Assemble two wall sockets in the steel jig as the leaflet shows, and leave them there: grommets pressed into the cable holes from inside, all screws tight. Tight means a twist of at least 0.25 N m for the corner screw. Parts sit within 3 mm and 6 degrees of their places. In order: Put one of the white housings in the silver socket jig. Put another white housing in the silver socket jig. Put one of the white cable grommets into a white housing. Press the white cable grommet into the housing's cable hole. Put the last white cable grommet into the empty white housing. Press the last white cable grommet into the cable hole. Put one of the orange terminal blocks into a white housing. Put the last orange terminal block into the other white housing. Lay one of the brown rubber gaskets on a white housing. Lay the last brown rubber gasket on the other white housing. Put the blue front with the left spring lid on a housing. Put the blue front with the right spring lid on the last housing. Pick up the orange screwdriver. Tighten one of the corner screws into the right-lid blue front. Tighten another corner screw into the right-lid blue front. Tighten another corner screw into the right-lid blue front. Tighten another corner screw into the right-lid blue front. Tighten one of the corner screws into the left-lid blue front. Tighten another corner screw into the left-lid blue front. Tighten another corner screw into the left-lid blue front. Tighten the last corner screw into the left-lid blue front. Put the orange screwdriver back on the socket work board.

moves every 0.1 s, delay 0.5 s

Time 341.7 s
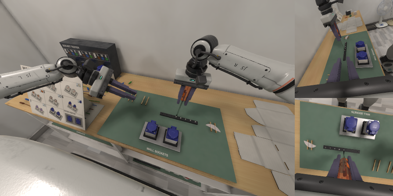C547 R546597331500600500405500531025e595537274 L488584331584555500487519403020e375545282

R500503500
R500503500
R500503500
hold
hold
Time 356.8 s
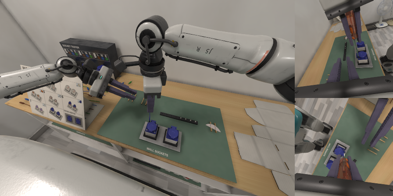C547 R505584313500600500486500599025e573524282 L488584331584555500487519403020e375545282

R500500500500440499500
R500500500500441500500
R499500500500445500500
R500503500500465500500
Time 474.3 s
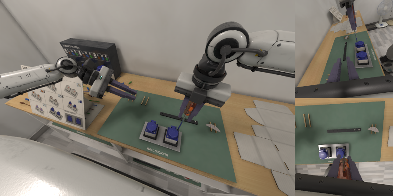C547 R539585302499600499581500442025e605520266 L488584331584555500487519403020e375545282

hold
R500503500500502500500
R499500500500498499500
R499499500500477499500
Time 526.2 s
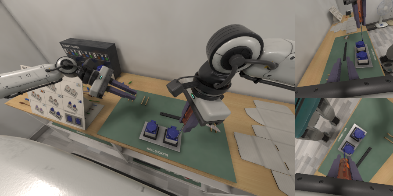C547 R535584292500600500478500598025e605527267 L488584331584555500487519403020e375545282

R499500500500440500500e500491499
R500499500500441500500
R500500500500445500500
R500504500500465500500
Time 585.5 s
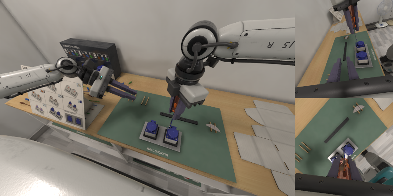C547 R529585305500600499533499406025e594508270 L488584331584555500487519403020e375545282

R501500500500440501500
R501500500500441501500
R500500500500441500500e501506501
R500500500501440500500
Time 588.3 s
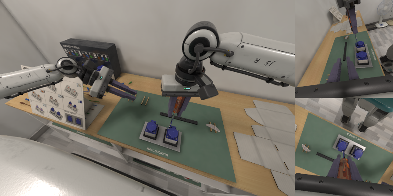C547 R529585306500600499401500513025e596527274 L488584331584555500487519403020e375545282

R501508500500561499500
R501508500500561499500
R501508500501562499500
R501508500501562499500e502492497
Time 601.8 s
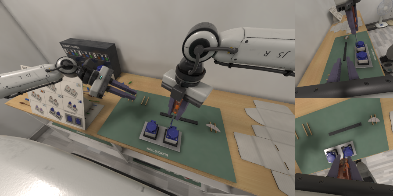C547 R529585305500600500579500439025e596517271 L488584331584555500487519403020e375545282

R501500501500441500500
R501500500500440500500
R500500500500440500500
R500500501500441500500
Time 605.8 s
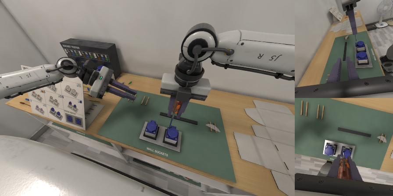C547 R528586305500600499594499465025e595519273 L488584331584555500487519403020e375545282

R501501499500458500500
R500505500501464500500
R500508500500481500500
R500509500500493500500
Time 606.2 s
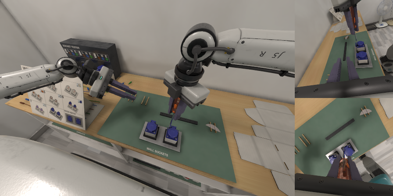C547 R528586305500600500547499412025e595516272 L488584331584555500487519403020e375545282

hold
hold
hold
R501509500500508500500
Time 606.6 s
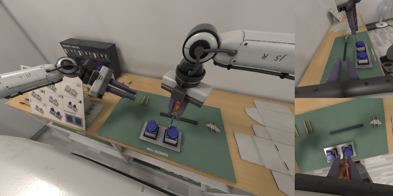C547 R529586305500600500579500439025e596519272 L488584331584555500487519403020e375545282

R500509501499515500500e499498500
R500509501499515500500
R500509500500511500500
R501509500500510500500
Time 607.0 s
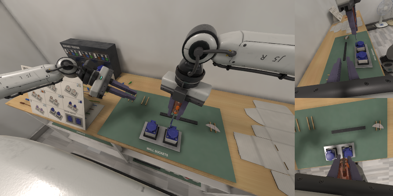C547 R529586305500600500583500444025e596519272 L488584331584555500487519403020e375545282

R501509500500510500500
R501509500500510500500
R501509500500510500500
R501509500500510500500
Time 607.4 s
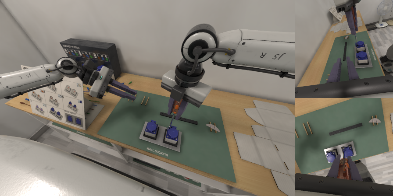C547 R529586305501600500572499431025e596517272 L488584331584555500487519403020e375545282

R501509501499510500500
R501509501499512500500
R501509500500516500500
R501509500500520500500
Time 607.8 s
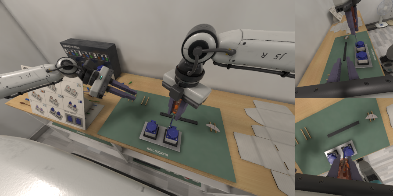C547 R529586305500600500563500422025e596517272 L488584331584555500487519403020e375545282

R501509500500521500500
R500509500500514500500
R500509500500506500500
hold
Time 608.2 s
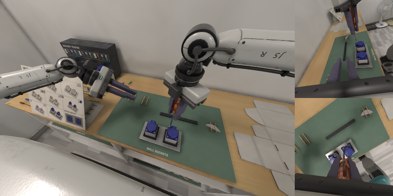C547 R529586305500600499549499413025e595516272 L488584331584555500487519403020e375545282

R501509500500502500500
hold
hold
R501505500
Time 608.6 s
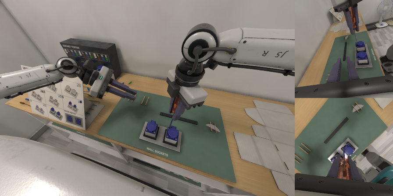C547 R529586305500600500530500405025e595515271 L488584331584555500487519403020e375545282

R501501500500498500500
R501500500500481500500
R500500499501463500500
R500500499501455500500
R500500500500453500500
R500500500500452500500
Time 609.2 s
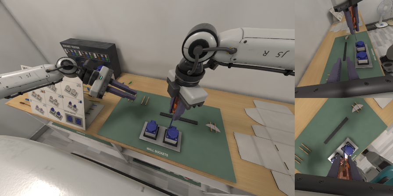C547 R529586305500600500530500404025e596515271 L488584331584555500487519403020e375545282

R500500500500452500500
R501500500500452500500
R501500500500452500500
R500500500500453500500
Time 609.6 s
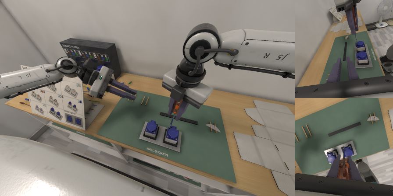C547 R529586305500600500575500434025e596517271 L488584331584555500487519403020e375545282

R501501501500456500500
R500504500500472500500
R500506500500494500500
R500507500500521500500
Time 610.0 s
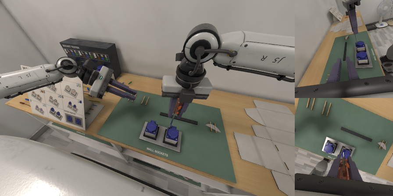C547 R529586305500600500600500501025e597521272 L488584331584555500487519403020e375545282

R500507500500544500500e500496499
R500507501500554499500e497493500
R499508502499556499500e496495501
R500508502499556499500e496495501
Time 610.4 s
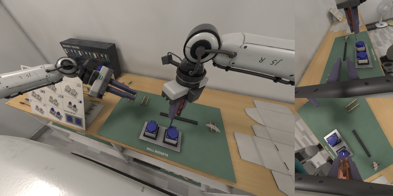C547 R529586305500600500587500549025e597523272 L488584331584555500487519403020e375545282

R500508501500556499500
R500508501500556499500
R501507501500553499500
R501504500501534500500
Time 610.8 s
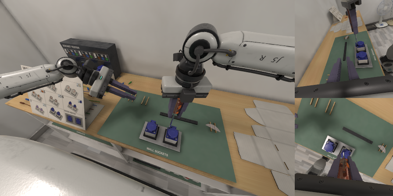C547 R529586305500600500599500490025e596521272 L488584331584555500487519403020e375545282

R501500498501510501500
R501499498501478501500
R501500499500457500500
R500504500500464500500
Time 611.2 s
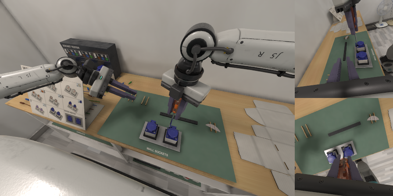C547 R529586306501600499561499421025e595518272 L488584331584555500487519403020e375545282

R500508500500481500500
R500509500500493500500
hold
hold
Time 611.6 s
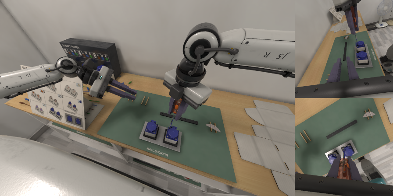C547 R529586305500600500565500424025e596517271 L488584331584555500487519403020e375545282

R500509500500508500500
R500509501499515500500
R500509501499515500500
R501509500500511500500
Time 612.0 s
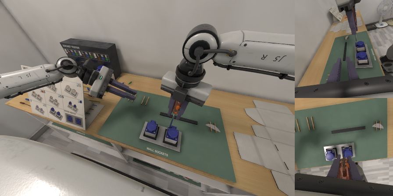C547 R529586305500600500583500444025e596519272 L488584331584555500487519403020e375545282

R501509500500510500500
R501509500500510500500
R501509500500510500500
R501509500500509500500
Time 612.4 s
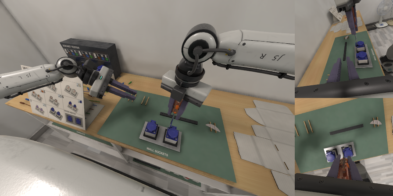C547 R529586305501600500575499434025e596519272 L488584331584555500487519403020e375545282

R501509501499510500500
R501509501499510500500
R500509500500513500500
R500509500500517500500
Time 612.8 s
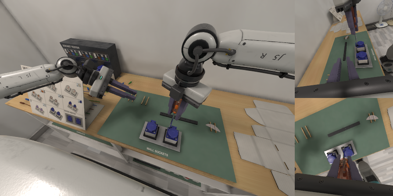C547 R529586305501600500565500424025e596518272 L488584331584555500487519403020e375545282

R501509500500520500500
R501509500500521500500
R501509500500515500500
hold
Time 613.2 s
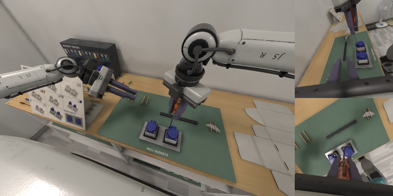C547 R529586305500600500555499416025e596518272 L488584331584555500487519403020e375545282

hold
R501504500
R501500500500498500500
R501499500500481500500
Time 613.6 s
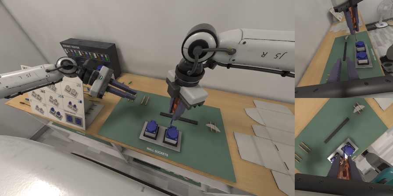C547 R529586305500600500530500405025e596517272 L488584331584555500487519403020e375545282

R501499499500463500500
R500500500500454500500
R500500500500452500500
R500500500500452500500
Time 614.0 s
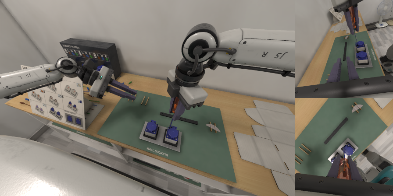C547 R529586305500600500529500404025e596516271 L488584331584555500487519403020e375545282

R500500500500453500500e502503500
R500500500500453500500
R500500500500452500500
R500500500500452501500
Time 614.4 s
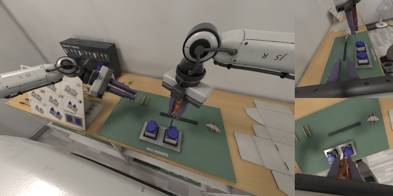C547 R529586305500600500575500434025e596518271 L488584331584555500487519403020e375545282

R500500500500456501500
R501504500500473500500
R500507500500494500500
R500507500500521500500
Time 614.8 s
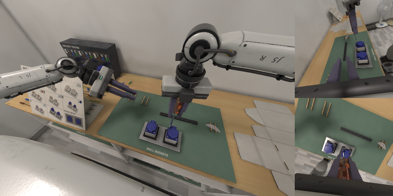C547 R529586305500600500600500500025e596521272 L488584331584555500487519403020e375545282

R500507500500543500500
R499507501500554499500
R499507502499556499500
R500507502499556499500
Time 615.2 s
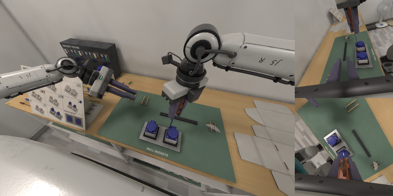C547 R529586305500600500587500549025e597523272 L488584331584555500487519403020e375545282

R500507501500556499500e499494499
R500507500501556499500e500492498
R501507500501552499500e500493498
R501503500501533500500
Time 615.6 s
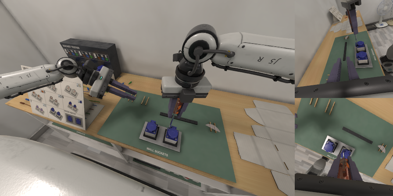C547 R529586305501600499599499489025e596522273 L488584331584555500487519403020e375545282

R501500499501509501500
R501499499501478501500
R501500499500457500500
R500505500500464500500
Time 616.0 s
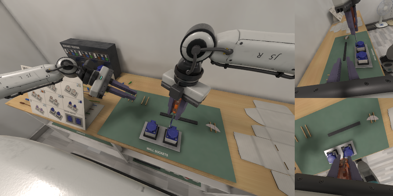C547 R529586305501600499561499421025e595519272 L488584331584555500487519403020e375545282

R500508500500481500500
R500509500500493500500
hold
hold
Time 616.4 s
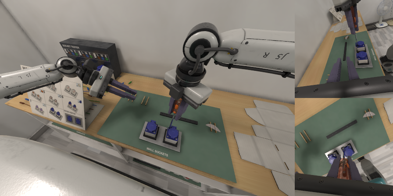C547 R529586305500600500565500424025e596517271 L488584331584555500487519403020e375545282

R501509500500508500500
R501509501500515500500
R501509501499515500500
R500509501499512500500
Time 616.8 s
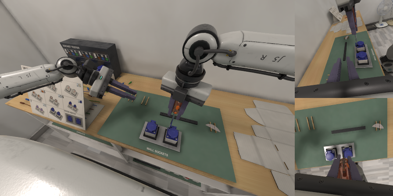C547 R529586305500600500583500444025e596519272 L488584331584555500487519403020e375545282

R500509500500510500500
R501509500500509500500
R501509500500510500500
R501509500500511500500
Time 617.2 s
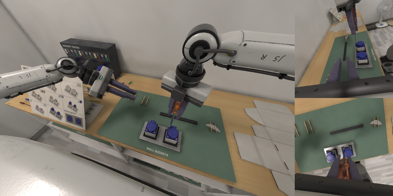C547 R529586305500600500575500434025e596519272 L488584331584555500487519403020e375545282

R501509500500510500500
R501509500500510500500
R501509500499513500500
R501509500499517500500
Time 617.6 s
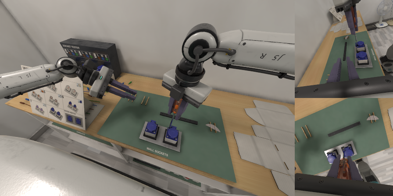C547 R529586305500600500566500425025e596519272 L488584331584555500487519403020e375545282

R500509500500520500500
R500509500500521500500
R501509500500514500500
R501509500499506500500
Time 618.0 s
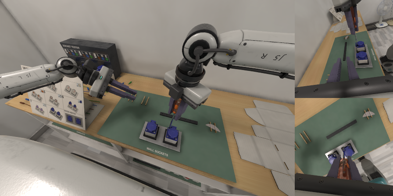C547 R529586305500600500555500416025e596518272 L488584331584555500487519403020e375545282

hold
hold
R501494500
R501481501500499500500
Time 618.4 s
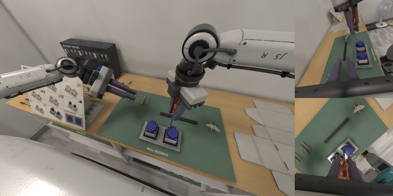C547 R529586305500600500531500405025e596517272 L488584331584555500487519403020e375545282

R500475505500485500500
R500481507500469500500
R500490511500457500500
R500497513500451500500
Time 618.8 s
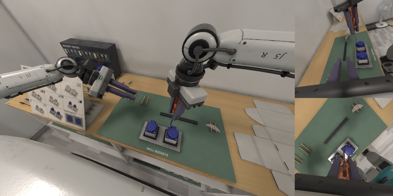C547 R529586305500600500529500404025e596517272 L488584331584555500487519403020e375545282

R500500513500448500500
R500500514501447500500
R501500514501448501500
R501500514500448501500
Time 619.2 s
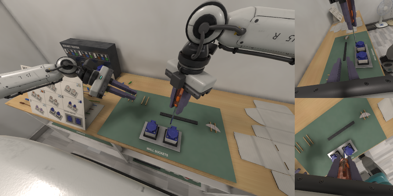C547 R529577307500600500557499418025e595514271 L488584331584555500487519403020e375545282

R500500513500447500500
R500500513501447500500
R501500513501447500500
R501500513500447500500
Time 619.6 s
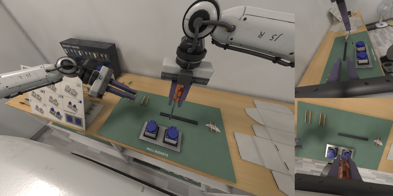C547 R529577313500600500598499483025e592518274 L488584331584555500487519403020e375545282

R500500514500448500500
R500500514500448500500
R500500513501447500500
R501500513501447500500 L504500500499500497500
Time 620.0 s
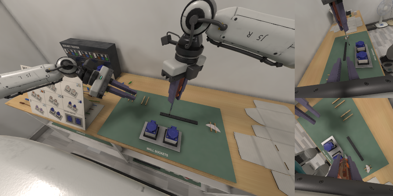C547 R530577319500600500581500558025e590521276 L488584331584555500487519403020e375545282

R501500513500448500500 L523501501495501485500
R501499514500448500500 L543502503491501472500
R500500514500448500500 L554503506488500464500
R500500512500453500500 L556502507487499462500
